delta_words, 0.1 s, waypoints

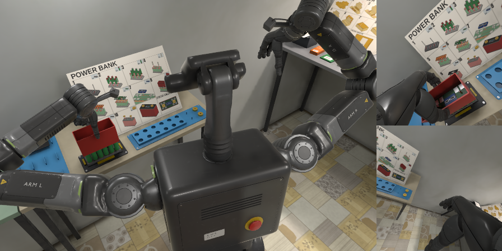R 265 421 765, 0 100 0, -27 0 96, 96, tips 15 -12 123, 21 106 124, 4 106 125, -13 107 122, -28 104 102. L -353 621 664, 2 100 -4, 55 -4 -83, 57, tips 15 -10 124, 24 -82 125, 6 -82 125, -10 -42 56, -22 -42 51. Base. Camera 761, -1 67 74, 100 2 0

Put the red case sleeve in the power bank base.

R right 0 L right 2 down 6 near 2 tipaway 1 tipleft 1 close 15t501488499i499508500m500506500r500501501l501502501 B500499500
